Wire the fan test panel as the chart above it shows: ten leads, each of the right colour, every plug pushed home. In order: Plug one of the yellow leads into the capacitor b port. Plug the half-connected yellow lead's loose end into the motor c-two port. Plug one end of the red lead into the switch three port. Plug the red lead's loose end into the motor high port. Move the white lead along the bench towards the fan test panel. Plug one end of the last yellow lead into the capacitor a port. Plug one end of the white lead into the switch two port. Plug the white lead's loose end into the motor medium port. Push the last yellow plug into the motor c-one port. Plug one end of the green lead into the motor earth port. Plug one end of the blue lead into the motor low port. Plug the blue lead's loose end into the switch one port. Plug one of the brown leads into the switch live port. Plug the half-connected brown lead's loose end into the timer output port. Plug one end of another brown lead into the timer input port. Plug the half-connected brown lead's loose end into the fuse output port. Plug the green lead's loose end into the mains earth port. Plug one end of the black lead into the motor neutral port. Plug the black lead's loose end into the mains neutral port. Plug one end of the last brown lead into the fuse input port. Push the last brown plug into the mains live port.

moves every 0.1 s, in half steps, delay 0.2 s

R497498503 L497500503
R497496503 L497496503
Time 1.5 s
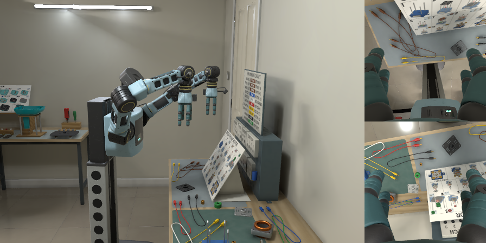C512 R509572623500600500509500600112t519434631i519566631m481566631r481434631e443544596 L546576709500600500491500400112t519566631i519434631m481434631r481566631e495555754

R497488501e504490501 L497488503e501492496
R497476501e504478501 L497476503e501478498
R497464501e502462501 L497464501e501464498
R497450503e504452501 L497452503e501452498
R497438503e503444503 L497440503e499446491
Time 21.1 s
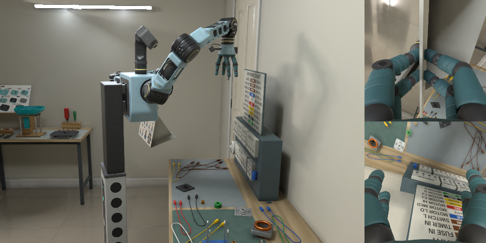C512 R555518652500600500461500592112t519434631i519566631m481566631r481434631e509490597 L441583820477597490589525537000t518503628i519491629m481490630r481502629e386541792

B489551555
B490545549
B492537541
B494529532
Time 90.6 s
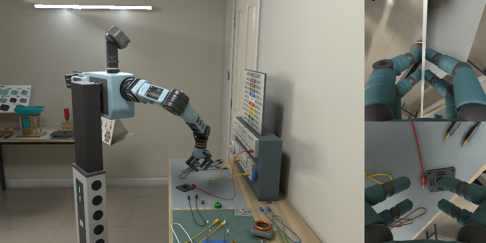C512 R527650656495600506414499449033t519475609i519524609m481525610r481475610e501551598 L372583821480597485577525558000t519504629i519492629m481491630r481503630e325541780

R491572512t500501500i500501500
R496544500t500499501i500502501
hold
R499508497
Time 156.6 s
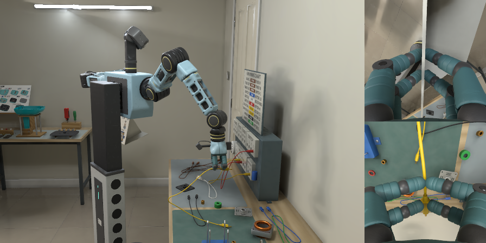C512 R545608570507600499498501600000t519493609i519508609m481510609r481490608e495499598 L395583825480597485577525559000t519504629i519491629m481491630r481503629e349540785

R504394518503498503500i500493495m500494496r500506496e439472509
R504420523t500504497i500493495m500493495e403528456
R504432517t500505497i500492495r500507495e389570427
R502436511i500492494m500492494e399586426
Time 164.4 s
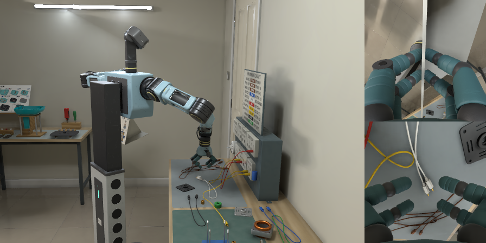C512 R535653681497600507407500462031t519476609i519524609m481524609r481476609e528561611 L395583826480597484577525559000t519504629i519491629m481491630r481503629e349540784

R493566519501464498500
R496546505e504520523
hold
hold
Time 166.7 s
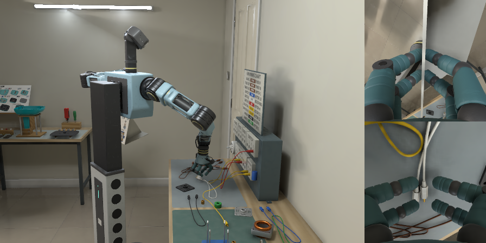C512 R534667685498600501422499438013t519486609i519515609m481515609r481485609e530570621 L395583826480597484577525559000t518504629i519491629m481491630r481503629e349540784

R499528497t500501499i500498499m500498499r500502499
R499522497t500503499i500496498m500496498r500504498
R494514493t500499502i500502502m500502502r500498502
R489506489r500498502
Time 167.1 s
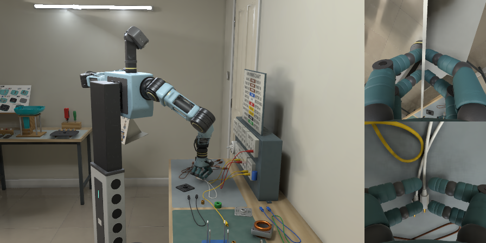C512 R534672685502600497422499438006t519489607i519510607m481511607r481490607e530573624 L395583826480597484577525559000t518504629i519491629m481491630r481503629e349540784

R485502484
R483500483i500501501
R486500486r500499501
hold
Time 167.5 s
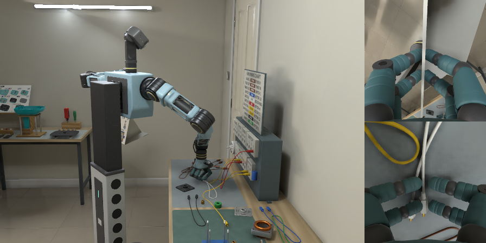C512 R533673684502600497422499438008t519488609i519512609m481512608r481488608e529573623 L395583826480597484577525559000t518504629i519491629m481491630r481503629e349540784

hold
Rr500500501
hold
Rr500500501
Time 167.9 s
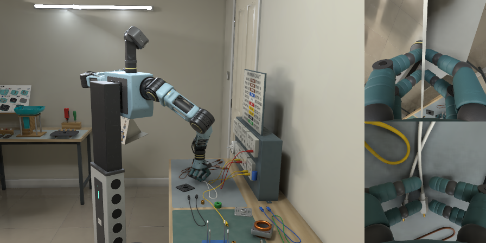C512 R531673683502600497422499438008t519488609i519512609m481512609r481488609e529573622 L395583826480597484577525559000t518504629i519491629m481491630r481503629e349540784

Rt500497500i500503500m500503500r500496501
R501502498501500498500
Rt500497500r500495500
R501504498r500499499
R501506498
R499506497
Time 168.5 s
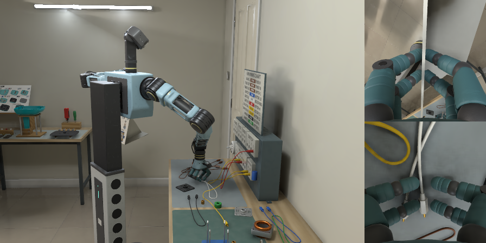C512 R531673683502600497422500438014t519485609i519515609m481515609r481484610e529573622 L395583826480597484577525559000t518504629i519491629m481491630r481503629e349540784

R499506497r500501500
hold
Rt500505500i500495500m500495500r500505500
Rr500500501
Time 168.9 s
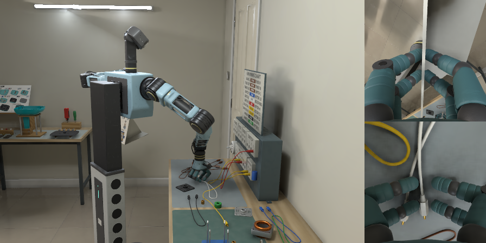C512 R531674683503600497422500438014t519485609i519515609m481515609r481484609e529574622 L395583826480597484577525559000t518504629i519491629m481491630r481503629e349540784

Rt500505500i500495500r500499500
Rt500505500i500495500m500495500
Rt500505500i500495500m500501500
Rt500505500i500495500m500501500
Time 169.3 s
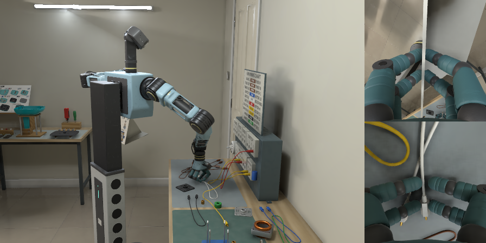C512 R531674683503600497422500438004t519490609i519510609m481511609r481485609e529574622 L395583826480597484577525559000t518504629i519491629m481491630r481503629e349540784

Rt500505500i500495500
Rt500506499i500494499
Rt500506499i500494499
Rt500504496i500495495m500496498r500504498
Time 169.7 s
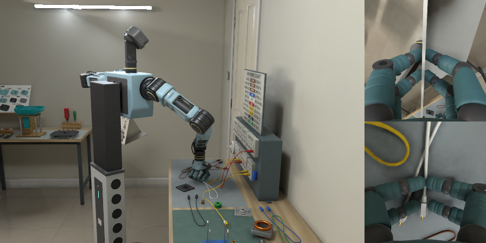C512 R531674683503600497422500438000t519494611i519507611m481511609r481485609e529574622 L395583826480597484577525559000t518504629i519491629m481491630r481503629e349540784

Rt500506494i500491493m500493496r500508496
Rt500505495i500493494m500495498r500505498
hold
hold
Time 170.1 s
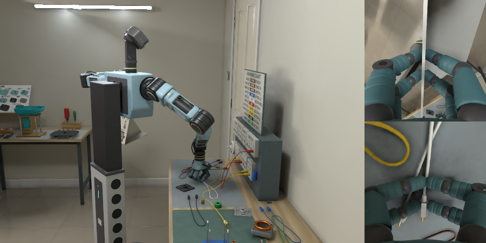C512 R531674683503600497422500438000t519494611i519507611m481508607r481488607e529574622 L395583826480597484577525559000t518504629i519491629m481491630r481503629e349540784

R501488498
R501472498
R501448498
R499432497
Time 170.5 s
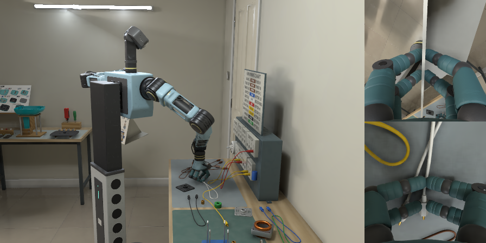C512 R531673683503600497422500438000t519494611i519507611m481508608r481488608e529573622 L395583826480597484577525559000t518504629i519491629m481491630r481503629e349540784

R499430497
R499436497
R501456498
R499476497
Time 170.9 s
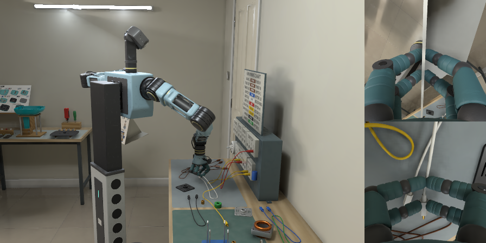C512 R531663683503600497422501438000t519495611i519507611m481508608r481488608e530568618 L395583826480597484577525559000t518504629i519491629m481491630r481503629e349540784

hold
hold
hold
R499510497
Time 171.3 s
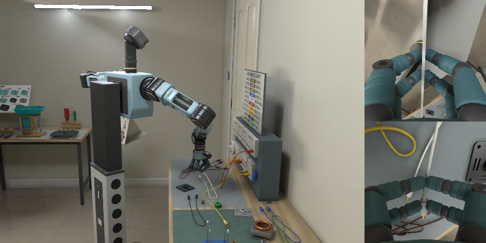C512 R531659683503600497422500438000t519495611i519507611m481508608r481488608e530567617 L395583826480597484577525559000t518504629i519491629m481491630r481503629e349540784

R499524497
R499546497
R501560498
R501564498500500500500
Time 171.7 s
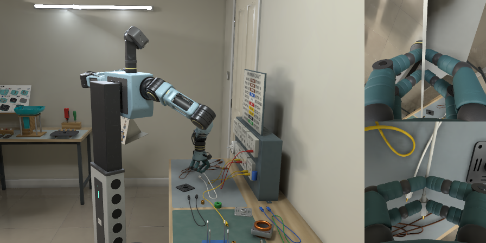C512 R531662683502600497422500438000t519495611i519507611m481508608r481488608e530568618 L395583826480597484577525559000t518504629i519491629m481491630r481503629e349540784

R501558498
R500540496 Lt501482489
Rt500504497
Rt500499498i500499497m500502500r500499500
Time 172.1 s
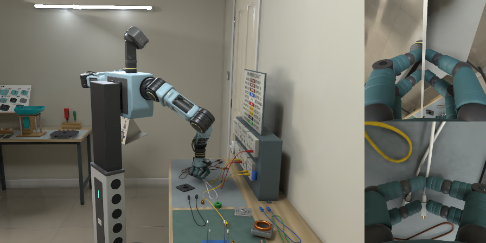C512 R531672683502600497422499438000t519495611i519507611m481508608r481488608e529573622 L395583826480597484577525559000t518504629i519491629m481491630r481503629e349540784

Rt500489499i500509499m500510501r500493501
Rt500486499i500516499m500515501r500489501
Rt500484499i500515499
Rt500490499
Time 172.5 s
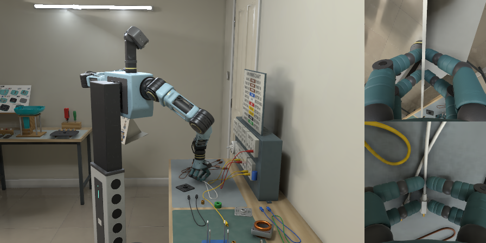C512 R531673682502600497422500438012t519486610i519514610m481515609r481483609e529574622 L395583826480597484577525559000t519504629i519491629m481491630r481503629e349540784

Rt500495500
Ri500502500
R499496497
R499482497505500504500
R498464499512500509500
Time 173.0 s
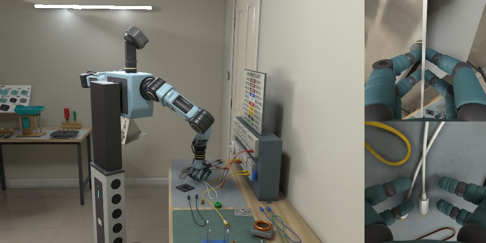C512 R531673682502600497422500438031t519476609i519523609m481523609r481477609e529573622 L395583826480597484577525559000t519504629i519491629m481491630r481503629e349540784

R501452498515500512500
R499448497517500513500
R499462497
hold
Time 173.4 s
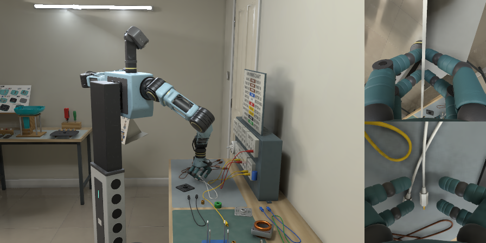C512 R531667683498600502422500438032t519476609i519524609m481523609r481477609e529569617 L395583826480597484577525559000t519504629i519491629m481491630r481503629e349540784

hold
hold
hold
hold
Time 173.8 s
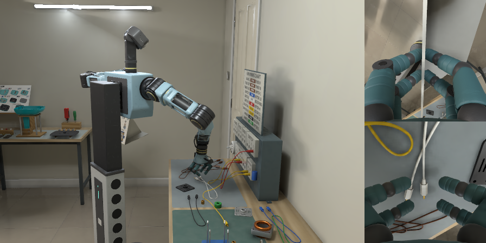C512 R531664683496600506422500438032t519476609i519524609m481523609r481477609e529567615 L395583826480597484577525559000t519504629i519491629m481491630r481503629e349540784

R501508498496500499500t500505500i500495500m500495500r500505500
R501518498491502495500
R501530498488502491500t500505500i500495500m500495500r500505500
R501538498487502489500t500505500i500495500m500495500r500505500e505526534
R501540498489500489500t500501499i500499499m500498499r500501499
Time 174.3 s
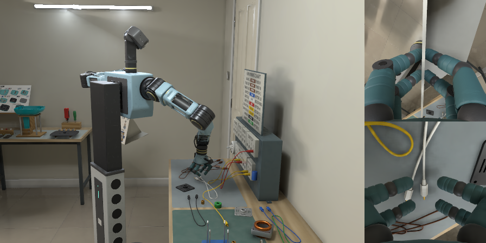C512 R531665683496600504422500438025t519479609i519521609m481520609r481480609e529568616 L395583826480597484577525559000t519504629i519491629m481491630r481503629e349540784

R501540498492500493500t500503498i500495498m500495498r500505498
R501532498t500501499i500498499m500498499r500502499
R499524497t500504499i500495498m500495498r500505498
R499514497t500499501i500501501m500501501r500499501
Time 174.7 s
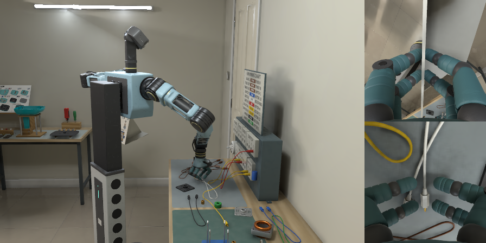C512 R532672683501600497421500438016t519484608i519516608m481515608r481484608e529573622 L395583826480597484577525559000t519504629i519491629m481491630r481503629e349540784

Rt500501500i500498500m500497500r500502500
Rt500504501i500497502m500497502r500503502
Rt500504501m500496501
Rt500504501i500496501m500496501r500504501
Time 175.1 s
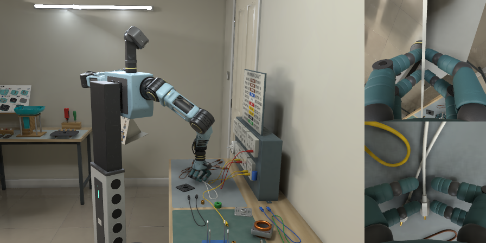C512 R532674683502600497421500438013t519485608i519514608m481513608r481486608e529574623 L395583826480597484577525559000t519504629i519491629m481491630r481503629e349540784

Rt500505500i500495500m500501500r500499500
Rt500505500i500495500m500501500
Rt500505500i500495500
Rt500505500i500495500
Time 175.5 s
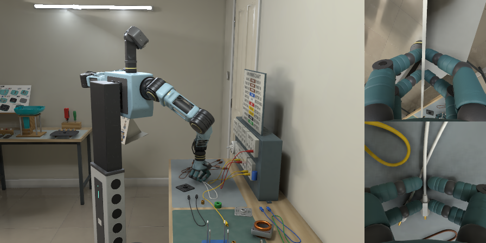C512 R532674683502600497421500438002t519491609i519509609m481512609r481488609e529574623 L395583826480597484577525559000t519504629i519491629m481491630r481503629e349540784

Rt500505500i500495500
Rt500506499i500494499
Rt500502498i500497498m500498499r500501500
Rt500505496i500493495m500494497r500505498
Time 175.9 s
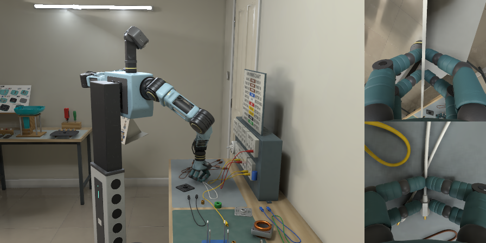C512 R532674683502600497421500438000t519494611i519507611m481512609r481487609e529574623 L395583826480597484577525559000t519504629i519491629m481491630r481503629e349540784

Rt500505495i500492493r500506497
Rt500505496i500494495r500504498
hold
Rm500497498
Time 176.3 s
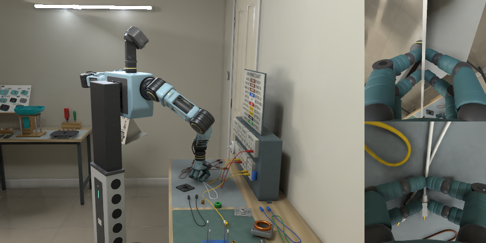C512 R532674683502600497421500438000t519494610i519507610m481510608r481489608e529574623 L395583826480597484577525559000t519504629i519491629m481491630r481503629e349540784

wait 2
R501490498
R501476498
R501450498
R499430497i500493495m500497498r500503498
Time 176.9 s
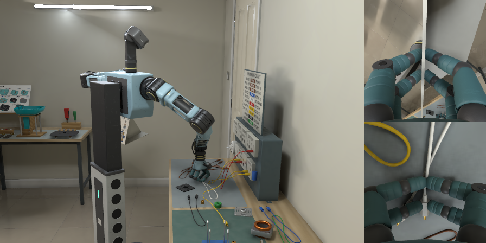C512 R532673683502600497421500438000t519494610i519507610m481509608r481489608e529573622 L395583826480597484577525559000t519504629i519491629m481491630r481503629e349540784

R499424497t500505496m500496498r500504498
R499432497i500492494m500495497r500505497
R501454498t500506496i500491494
Rt500506495i500491493m500494496r500506496
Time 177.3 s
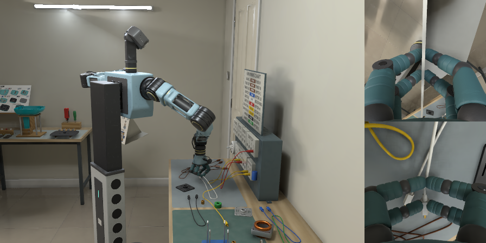C512 R532663683502600497421500438000t519494610i519507610m481509608r481489608e530568618 L395583826480597484577525559000t519504629i519491629m481491630r481503629e349540784

Rt500507495i500490493
R499498497i500490492m500493495r500507495
Ri500489492r500508495
Rt500507494i500489491m500492494r500508494
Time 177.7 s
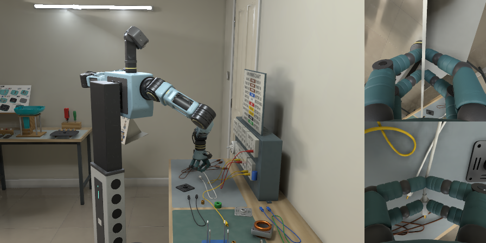C512 R532659683502600497421500438000t519495610i519507610m481509608r481489608e530567617 L395583826480597484577525559000t519504629i519491629m481491630r481503629e349540784

R499492497
R499480497
R502454494502504501500
R504424489502512501500
R507402475502532501500
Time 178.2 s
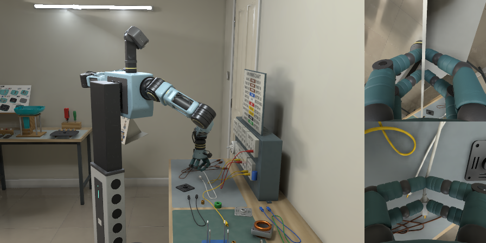C512 R532656683502600497421500439000t519495610i519507610m481509608r481489608e530565616 L395583826480597484577525559000t519504629i519491629m481491630r481503629e349540784

R512398455502560501500
R518404440504586501500
R522416429504604501500
R523426426504612501500
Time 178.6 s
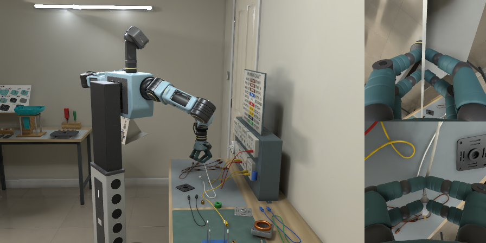C512 R533641678501600499408501461000t519495610i519507610m481509608r481489608e528556608 L395583826480597484577525559000t519504629i519491629m481491630r481503629e349540784

R523434426504616501500
R525440428504618501500
R526444431504620500500
R529446434504620500500e447438459
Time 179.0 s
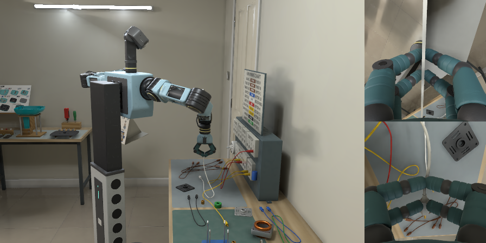C512 R537630666501600501403501522000t519495610i519507610m481509608r481489608e521543598 L395583826480597484577525559000t519504629i519491629m481491630r481503629e349540785

R534448436505620498500
R542450439503618497500
R549452442503616497500
R570460449501608496500
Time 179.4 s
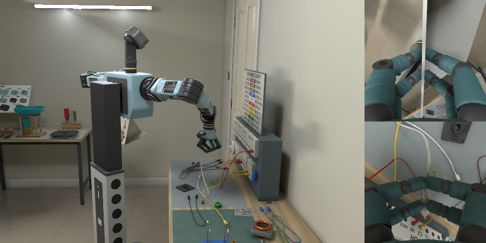C512 R543621656503600502437500578000t519495610i519507610m481509608r481489608e513533592 L395583826480597484577525559000t519504629i519491629m481491630r481503629e349541785

R594470458501594496500
R619484472501570498500i500489492
R637500487501542498500
R634506496
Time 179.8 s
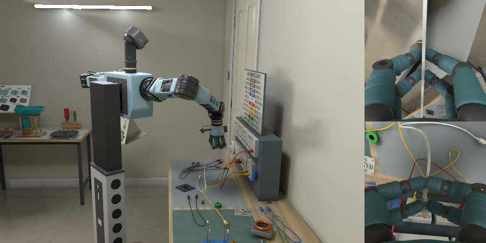C512 R556616649505600501486500599000t519495609i519506610m481509608r481489608e512532592 L395583826480597484577525559000t519504629i519491629m481491630r481503629e349541785

R612508503
R578504503
hold
R515500499
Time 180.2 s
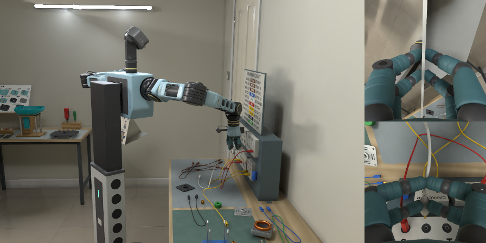C512 R575617649505600501495499600000t519495609i519506610m481509608r481489608e520540597 L396583826480597484577525559000t519504629i519491629m481491630r481503629e349541785

hold
hold
hold
Lt500482490
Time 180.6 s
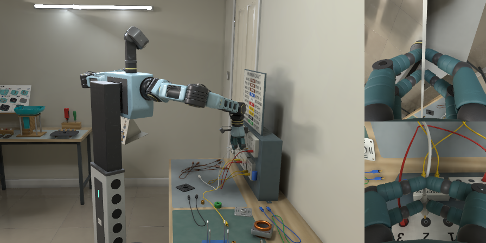C512 R577617649506600501495500600000t519495609i519506610m481509608r481489608e521541598 L395583826480597485577525559000t519504629i519491629m481491630r481503629e349541784

R501500498
R503502499
R504502500499500502500
R508502501
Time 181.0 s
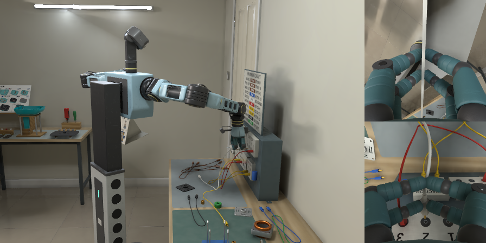C512 R577617650506600500495500600000t519495609i519506610m481509608r481489608e521541598 L395583826480597484577525559000t519504629i519491629m481491630r481503629e349541785

R510502502
R513500500
R513500499
R513498499
